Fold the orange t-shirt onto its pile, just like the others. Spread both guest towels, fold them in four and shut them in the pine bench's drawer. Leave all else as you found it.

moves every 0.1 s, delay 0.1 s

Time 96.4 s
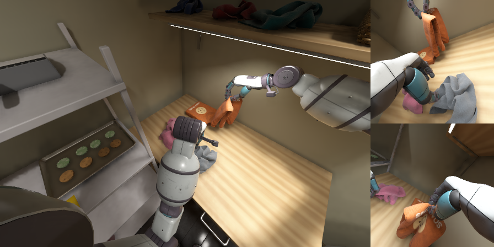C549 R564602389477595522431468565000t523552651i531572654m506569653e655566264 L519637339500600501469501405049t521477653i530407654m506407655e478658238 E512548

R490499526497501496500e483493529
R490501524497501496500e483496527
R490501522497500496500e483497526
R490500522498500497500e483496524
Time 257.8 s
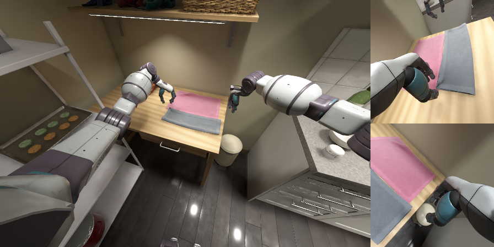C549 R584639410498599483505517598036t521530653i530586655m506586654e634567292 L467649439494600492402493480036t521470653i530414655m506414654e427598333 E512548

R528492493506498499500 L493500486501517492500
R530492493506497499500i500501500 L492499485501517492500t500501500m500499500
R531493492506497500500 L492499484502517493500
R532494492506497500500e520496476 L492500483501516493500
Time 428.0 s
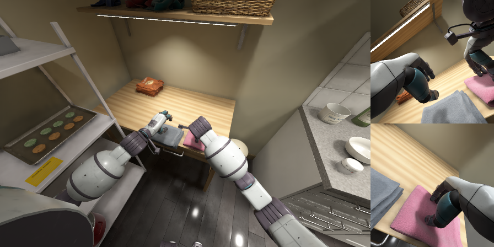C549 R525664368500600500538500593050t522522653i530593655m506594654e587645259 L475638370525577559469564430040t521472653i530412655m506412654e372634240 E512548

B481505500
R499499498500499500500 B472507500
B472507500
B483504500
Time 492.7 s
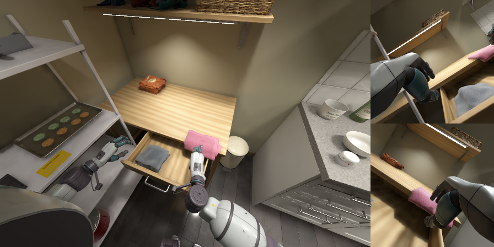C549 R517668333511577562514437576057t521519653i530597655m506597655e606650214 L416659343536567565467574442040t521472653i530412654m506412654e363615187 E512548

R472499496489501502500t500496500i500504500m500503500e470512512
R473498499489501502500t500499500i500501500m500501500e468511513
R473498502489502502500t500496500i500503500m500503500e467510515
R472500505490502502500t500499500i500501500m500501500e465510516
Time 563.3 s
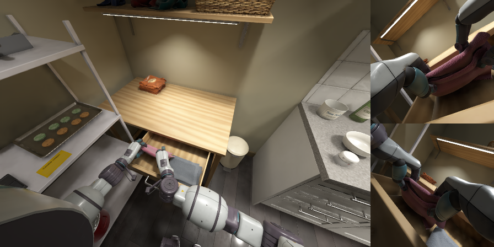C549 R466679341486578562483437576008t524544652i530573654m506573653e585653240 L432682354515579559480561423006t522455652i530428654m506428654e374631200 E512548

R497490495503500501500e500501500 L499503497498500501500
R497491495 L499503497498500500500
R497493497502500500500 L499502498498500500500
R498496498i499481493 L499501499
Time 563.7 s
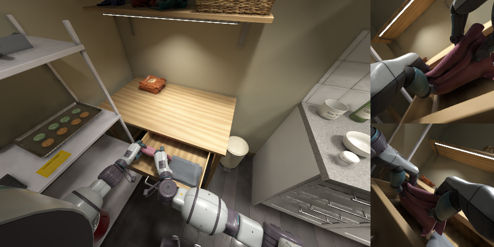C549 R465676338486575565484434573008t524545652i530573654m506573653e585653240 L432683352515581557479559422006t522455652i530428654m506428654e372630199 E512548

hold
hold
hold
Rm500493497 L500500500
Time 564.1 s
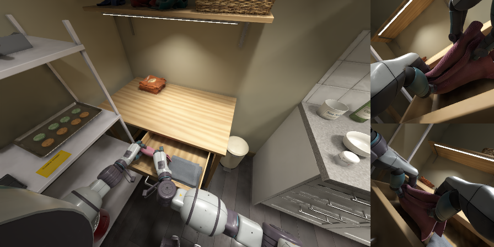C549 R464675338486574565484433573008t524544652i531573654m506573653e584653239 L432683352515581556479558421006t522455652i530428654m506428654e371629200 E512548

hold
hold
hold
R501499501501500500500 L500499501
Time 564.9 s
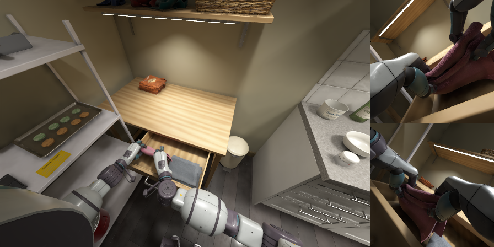C549 R465674339486573567485432571008t523544652i531573654m506573653e584653239 L432682353515581557479559422006t522455652i530428654m506428654e372630199 E512548

R506497512506502501500 L504494508505500498500
R507497513506502501500e501499504 L504494509506501498500
R507497513506502501500e500499505 L503494508505501499500
R506497512506502501500e500499504 L503495507505501499500
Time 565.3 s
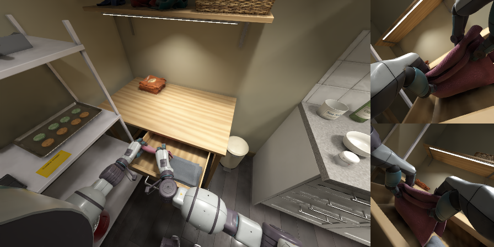C549 R467673344487567573488426566008t523545652i531573655m505573653e584653239 L433680356517576562480565426006t522454652i530428654m506428654e378634199 E512548

R505498510505502501500e499499503 L503495507504500499500
R504498507503502501500 L502497505503500499500
R503499505502501500500 L501497503502500500500
L500499501
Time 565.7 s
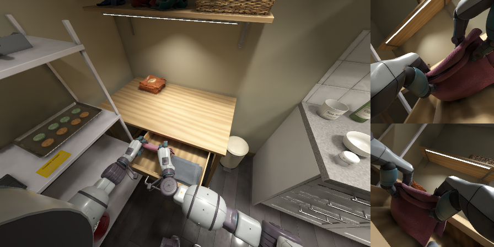C549 R469672348488563577490422562008t523545652i531573655m505573654e584653241 L435678359518573566481569430006t522454652i530428654m506428654e382637199 E512548

R501500501501500500500
hold
hold
hold
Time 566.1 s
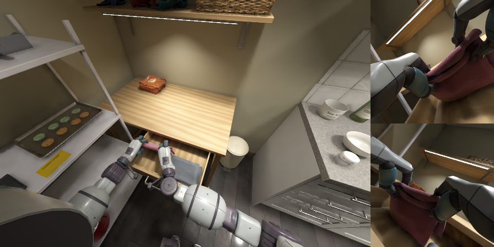C549 R470672349488561578491421561008t523545652i531573655m505573654e584653241 L435677359518572567481569431006t522454652i530428654m506428654e382638199 E512548

hold
hold
hold
hold
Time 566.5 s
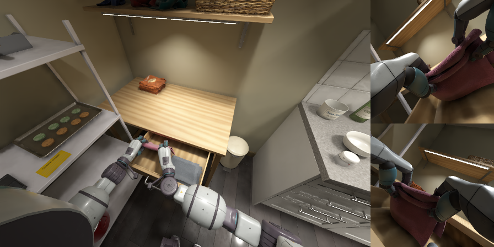C549 R470672349488561578491421561008t523545652i531573655m505573654e584653241 L435677359518572567481569431006t522454652i530428654m506428654e382638199 E512548

hold
hold
hold
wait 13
R504495500 L504496501501500500500
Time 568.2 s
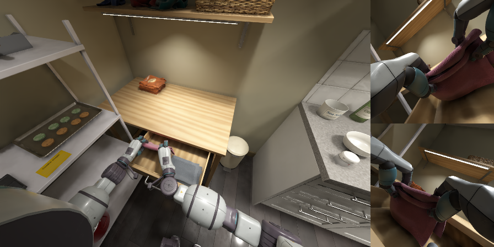C549 R470672349488561578491421561008t523545652i531573655m505573654e584653241 L435677359518572567481569431006t522454652i530428654m506428654e382638199 E512548

R508491501 L507493502502500499500
R510489501 L509491502503500499500
R509491500 L508493501503500499500
R507493499 L507494500
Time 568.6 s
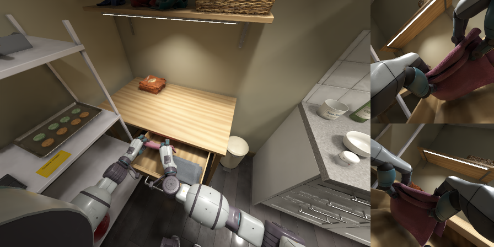C549 R472669349488561578491421561008t523545652i531573655m505573654e586652241 L437675360519570569481571433006t522454652i530428655m506428654e385639198 E512548

R506495499 L505496500502500500500
R504496499 L504497500503500500500
R503498499
R501500498499500500500 L501500499
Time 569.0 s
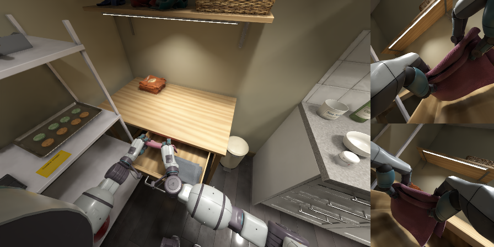C549 R475667349488561578491421561008t523545652i531573655m505573654e589652240 L440673360519568571482573435006t522454652i530428655m506428654e389641197 E512548

R500502497498500499500 L499502498499500500500
R498504494497500499500 L498504496498500500500
R497505492 L497505495498500500500
R496507491498500500500e498501497 L497506494498500501500
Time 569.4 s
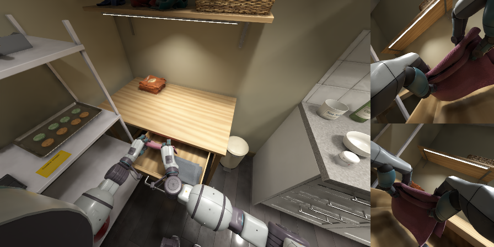C549 R474668347489564576490423563008t523545652i531573655m505573654e588652239 L440674359519568570482573434006t522454652i530428655m506428654e389641196 E512548

R496507491497500500500e499501498 L497506493497500501500
R496507492496499500500 L497505494496500501500
R496507492496499499500 L496505495496500501500
R496506493496499499500 L496504496496499501500
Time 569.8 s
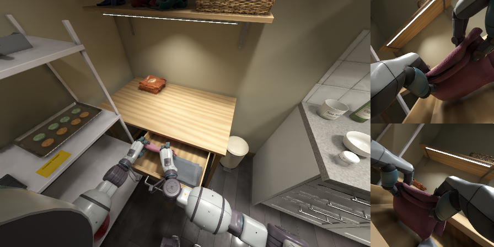C549 R473671344488567574490425566008t523545652i531573655m505573654e588652238 L438676356519572567481570431006t522454652i530428655m506428654e386639196 E512548

R496507493496498499500 L496504495496499501500
R496507494496498499500 L496504495496499502500
R496508494496498499500 L496505496496499502500
R495508495495498499500 L496506497496499501500
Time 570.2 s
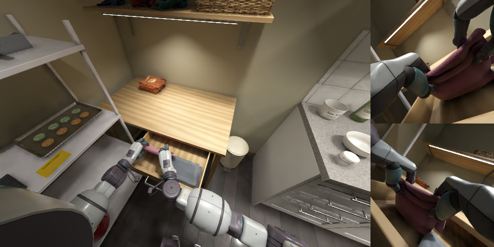C549 R471674341488570570488429569008t523545652i531573655m505573653e587653238 L437678354516575564481566427006t522454652i530428654m506428654e381636196 E512548

R495509495493498499500 L495506497495500501500
R495509496493498499500 L495506497495500501500e478486510
R495510496493498499500 L494506498495500502500e479486511
R495512496493498498500 L494507498495500502500
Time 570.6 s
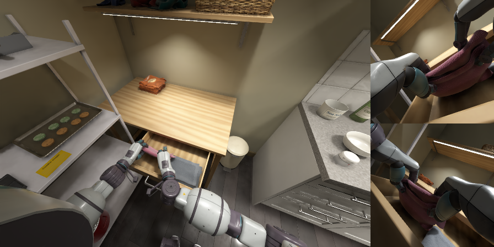C549 R469678339487576563485435575008t523544652i531573654m506573653e587653238 L435681352515579559480561423006t522455652i530428654m506428654e376632198 E512548

R496511497494499498500 L495507498495500501500
R498508498496499499500t501526490
L498502500
hold
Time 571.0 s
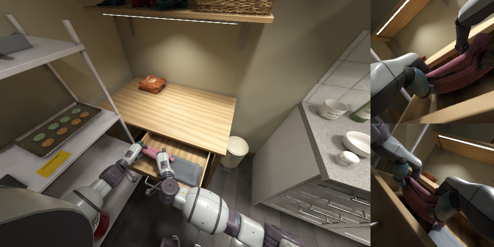C549 R467682338487580558483441578008t524544653i531572654m506572653e585653239 L433684352514583555480556420006t522455652i530428654m506428653e371629201 E512548

hold
Rm501493498
R500500499499500500500 L499500500499500501500
R498502498497500499500e500499505 L497501499497500501500
R496504496495499499500m500493497 L495503498496500501500
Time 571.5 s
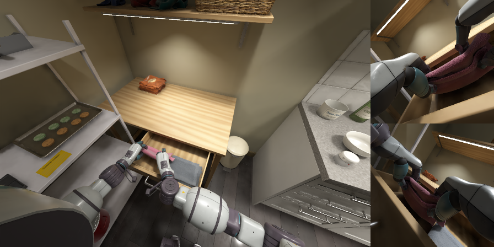C549 R467682338487581558483441579008t524544653i531572654m506572653e585653239 L433684352514583554479556420006t522455652i530428654m506428653e370628201 E512548

R495505496494499498500 L494505497495499501500
R495506496494499498500 L495505497494499502500
R496505496494499499500 L496505498494499502500
R498506497494499499500 L497505499494499502500
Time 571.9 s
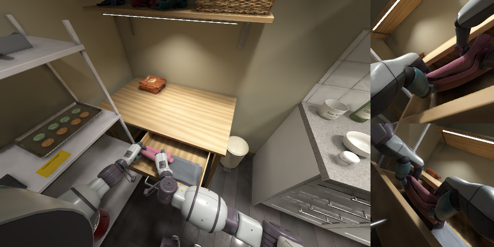C549 R465684336488584553481446582008t524544653i531572654m506571653e584653241 L432685350512586550480551417006t522455652i530429654m506428653e365624204 E512548

R499506498494499498500 L497506499494499501500
R500507498494499498500 L498505499495500501500
R500508498494499499500 L498506499495500501500
R500509498494500499500 L498506499495499501500
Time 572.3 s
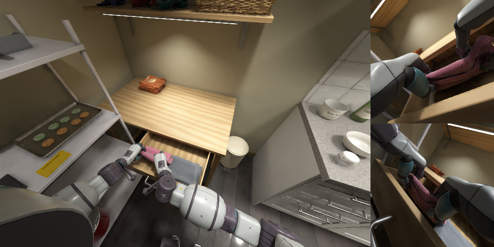C549 R464687335489589545479454586008t524543653i531572654m506571653e583653242 L430688349510590542479544412006t522455652i530429654m506428653e360621209 E512548

R500508498494500498500 L498507500495499502500
R501509498494499498500 L499507500495499502500
R501509499494499498500t501528489e501497508 L499507501495499501500
R502509500495499498500e501497508 L499507501495500501500
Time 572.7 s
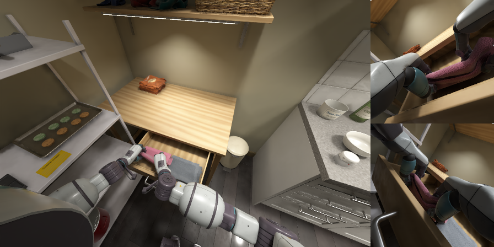C549 R463690334490592538478461589008t524543653i531572654m506571653e582653244 L430691348508593537479537410006t522455653i530429654m506428653e358619213 E512548

R501506501i499481493e500498506 L498505502
R501503500498500499500
hold
hold
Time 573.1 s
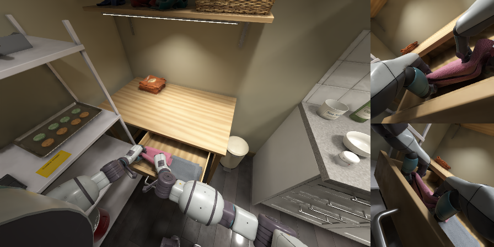C549 R463693334491594534477465591008t524543653i531572654m506571653e582652246 L430693348507594533479533408006t522455653i530429654m506429653e356617216 E512548

hold
R502501501 L499500502
R503501504499500500500t500525491i498484494m501495498 L500500504t502476492i499515495m500506498
R504501507t498514496i498491497m500498500 L501500506t501487496i499507497m500503499
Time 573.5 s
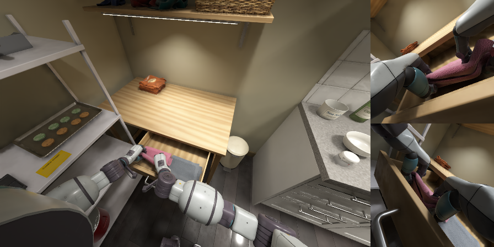C549 R463693334491594534477465591008t524543653i531572654m506571653e581652246 L430693348507594533479533408006t522456653i530429654m506429653e356617216 E512548

R504500508498500499500t497503499i499499499m500502501 L501500507t499498500i499500500m500499501
R503500506t497499500i500502500m500504502 L501500506499500500500t499502500i500497500m500498501
R502500504t497498499i500503500m500505501 Lt499504500i500496500m500496501
R502501501499500500500t497499499 L500499501499500500500t499501499i501498500m501498500
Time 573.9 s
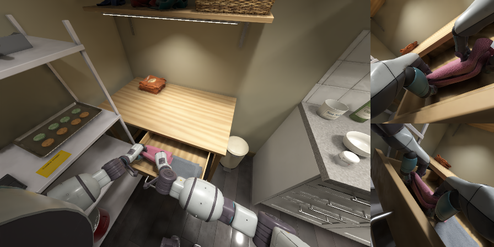C549 R464693336492594532477467592014t523540654i530575655m506574654e581651247 L431693350507595532479533408012t522459654i529426655m505426654e356618219 E512548

R501500500499500500500t497497499i499503500m500505500 Lt500503499i501495500m501495500
R500499499t498498500m500502500 L500499500499500500500t500501499i500497500m501497500
R499499499499500499500t498495500i500504500m500503500 L500500500t500505500i500494500m500494500
Rt499497500 L500499500499500500500i500498500m499498500
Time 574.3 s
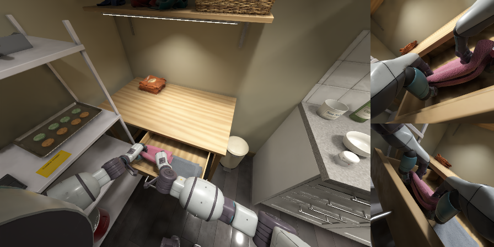C549 R465693336492595531477468592021t520537653i529579655m506579654e582651248 L431693350507595531479532407020t521462653i530422654m506421655e355617220 E512548

R499499500499500500500t500495500i500505499m500504500 L500499499t500506500i500496500m499496500
R500499499499500500500t501499500i500501500m500502500 L500498499499500501500t500502500i500499500m500499500
R500498499499500500500t501497500i500503500m500504500 L500499498t500503500i500496500m500496500
R500498499499500500500t501499500i500501500 L500498499499500500500t500501500i500498500m500498500
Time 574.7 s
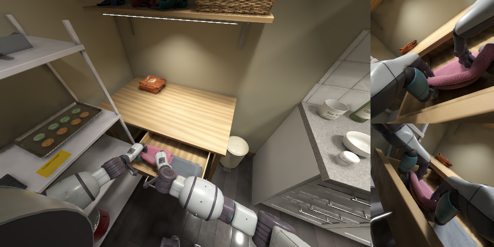C549 R464693336493595530476470592029t520533653i530583655m506582654e581651248 L431692350506595530479530407029t521468653i530418654m506418655e355616221 E512548

R500497498499500500500t501497500i500503500m500504500 L499498498t500502500i500497500m500497500
R500495497t501499500i500501500m500501500 L499495498
R501493496t500498500i500502500m500502500 L499494496t500502500i500498500m500498500
R502492495 L500491496m500498500
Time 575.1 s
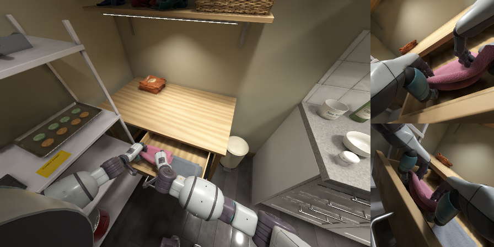C549 R464691335493596529476470593034t521531653i530585655m506585654e582651248 L430691349507595529479530407034t521469653i530415654m506415655e354615221 E512548

R502491495t500498500i500502500m500502500e505498502 L500490496t500502500i500498500
R502490495 L499490496
R501490495 L499490495
R501491493501500500500t500499500i500501500m500501500 L499491494501500500500m500499500
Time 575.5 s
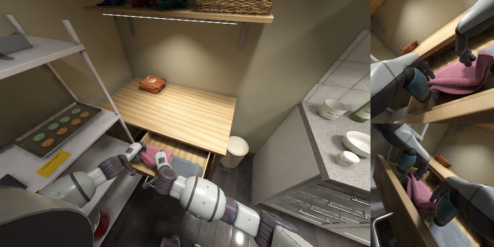C549 R465687333493596529477470593038t521529653i530587655m506587655e583651248 L430687347507595529479530407038t521471653i530413654m506413655e352612220 E512548

R501490493 L498490494
R501490493502500500500t500499500 L498490494502500500500t500501500i500499500e496494493
R500488493 L499489494
R501490493502500500500 L499490494502500499500
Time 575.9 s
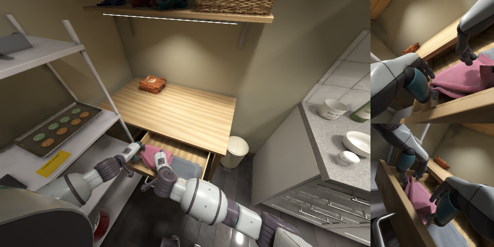C549 R465683330492595531477468592039t521528653i530588655m506588655e584651247 L429683345507595531479532407039t521472653i530412655m506412655e350610217 E512548

R501487494504500501500 L499486495504500499500
R501487493505500502500e507499494 L499488493505500499500
R501486492506500502500 L499486493506500499500
R502485493507500501500 L498485494507500498500
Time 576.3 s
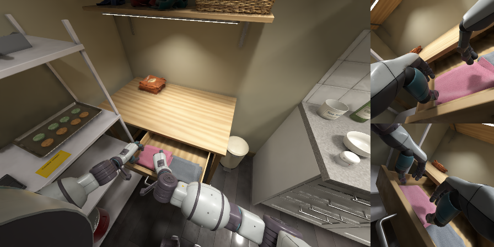C549 R466678328490593536477463590039t521528653i530588655m506588655e586651245 L429678342508593536479537409040t521472653i530412655m506412655e350609211 E512548

R502486493507500501500 L498486494507500498500
R501484494507500502500 L498484495507500499500
R501483494507500502500 L499482495507500499500
R501484494506500502500e505499496 L500484495506500498500
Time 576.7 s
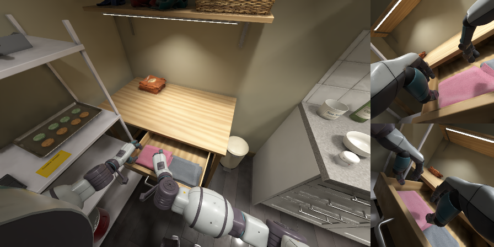C549 R466672326489589543478455587039t521528653i530588655m506588655e588652242 L428672341510589544480545413040t521472653i530412655m506412655e354610201 E512548

R501490496504500501500 L500490497504500499500
hold
R500500501
hold
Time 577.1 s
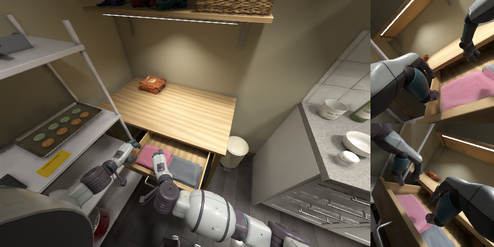C549 R467668324487586549478450584039t521528653i530588655m506588655e589651241 L428668340511587549481550416040t521472653i530412655m506412655e357612196 E512548

L500500500
hold
R502499500t500499500m500501500 L500499499501500499500t500499500i500501500m500501500
R513496503501501500500 L500499498506504497500t501498500
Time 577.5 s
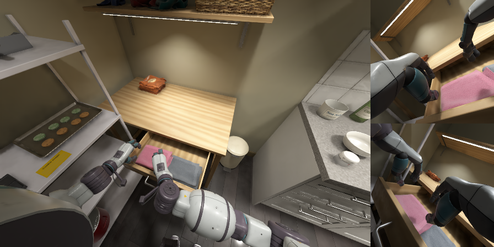C549 R467668325487586549478450584039t521528653i530588655m506588655e589651241 L428668340511587549481550416040t521472653i530412655m506412655e357612196 E512548

R525493506502502500500i500501500 L500499497512508495500t501494499i500504499m500503499
R533492507503503500500e527491495 L499499494515511493500t500498500i500502500m500502500
R534491507503502501500t500499500i500501500m500501500 L499500491516512493500t500498500i500502500
R534490508503502500500 L498501490516512493500t501492499i499505499m500503499
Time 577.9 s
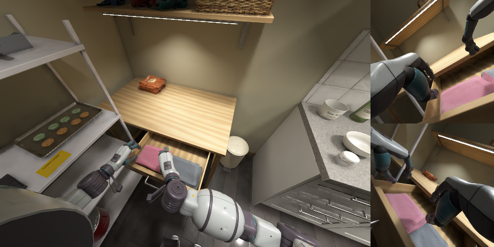C549 R477665327489585552481447583041t521528653i530589655m506589655e596650239 L429666339523577560476564427034t522468653i530414654m506414654e363616187 E512548

R533491508503503500500t500499500i500501500 L498502490515511493500t500500501i500501500m500503500
R532491508504503500500e525490493 L498502489515511492500t500501500m500501500
R533492508503503501500t500499500i500501500e526488494 L498503489515511492500t500497500i500502500m500502500
R534491508503503500500e526487494 L498504488515511492500t499500500i500500501m500501500
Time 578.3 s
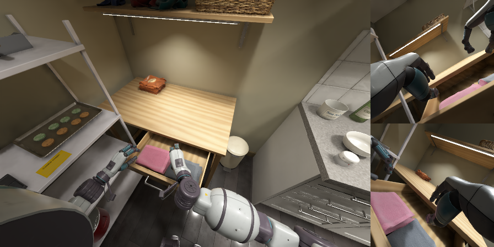C549 R490661330490582556484443581043t521527653i530590655m506590655e607645236 L429666334540559570473580447030t522467653i530416654m506417654e376623179 E512548

R534491508503503500500t500499500i500501500m500501500e525487492 L498503488515511493500t500497500i500503500m500504500
R533491508504502500500e525487492 L498504485512510493500t500501500i500501500m500500501
R533490508504502501500t500499500m500501500e524487491 L498504483509509493500t500495499i500504499m500501500
R533491508503503500500e523486491 L497506478508508493500t500501500i500501500m500501500e509506499
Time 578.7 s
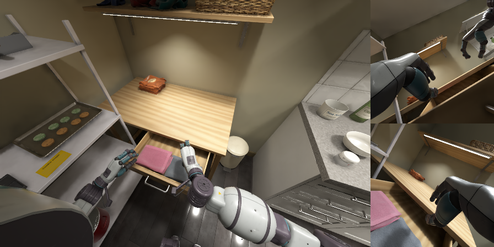C549 R504657333491580560487440579044t521526653i530591655m506591655e617640233 L429666329555541573475591467025t522464653i530419654m506419655e384629178 E512548

R532490508503503500500t501498500i500501500m500501500e522485491 L496507474508508493500t500498501i500503501m500505500e509505498
R533491508503503500500e522484491 L496509472507508493500t500499501i500503501m500505500
R533492507503503501500e522485490 L496511473506508493500t500497501i500505500m500505500
R533491508503503501500e522484490 L497512476507508493500t500496500i500505500
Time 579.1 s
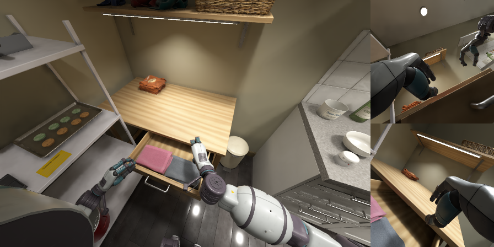C549 R517653337493577563490437577047t522524653i530592655m506591655e626634230 L428669318565527571481596480019t522462653i530422655m506423655e387632178 E512548

R533491508503502500500t500499500i500501500m500501500e521484490 L499512480507507494500t500495499i500505499m500502500
R533491508503502500500e520483490 L502513485504505496500t500499500i500502500
R533491508503503500500e519484490 L505516488t500497500i500502500m500503500
R533490508504503500500e518483490 L506517490t500497499i500502499m500502499
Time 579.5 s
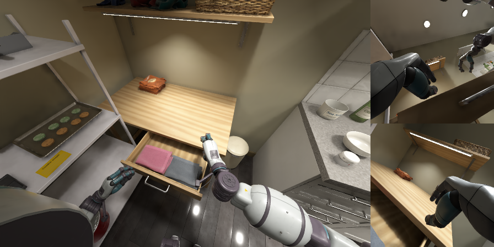C549 R529650340494575566493434575048t522524653i530592655m506592655e635627226 L428673310572518567487598488012t522458653i530427654m506426655e389634179 E512548

R533491508504503500500t500499500i500501500m500501500e518483490 L506520490t501490498i500507498m500504499
R533491508503503501500 L507520492t499498500i500502500m500502500
R531492508503503501500 L507520494500500500500t499500500i500499500m500500501
R520494505 L507517497500498500500t500494498i500503499m500502499
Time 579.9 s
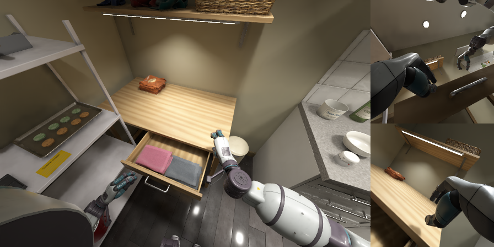C549 R543646343496572569496431572049t521523653i530593655m505593655e643620222 L430681306572518567487598488001t522452652i530432653m506429654e392636180 E512548

L506517498500496500500t500500501i500501501m500502500
L506515499500496500500t500499501i500501501m500505500
L505515501500495500500t499501502i500502501
R500500500 L505514503500495500500t500497500i500504500m500504500
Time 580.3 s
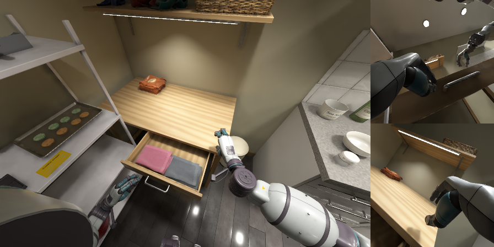C549 R548644345497571571497429571050t521523653i530593655m505593655e645618220 L433687306570517570488599488000t521452653i530431655m506431654e397639180 E512548

L506513504499495500500t500499500i500501500m500501500
Lt501491497i500506498m500503499
L501503501t502482493i499511495m500506497
Lt503474489i499517492m501509496
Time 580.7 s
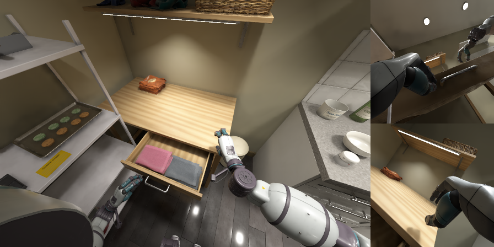C549 R548644344497571571497429571050t521523653i530593655m505593655e645618220 L435692307565517574489599487000t521450653i530434654m506435654e402641180 E512548

Lt502482493i499513495m501505498
Lt502490496i500507497m500501499
L501500501t501498499i500502499m499498500
L502500504t500502500i501500500m499497501
L503500507500499500500t500502500m500498501
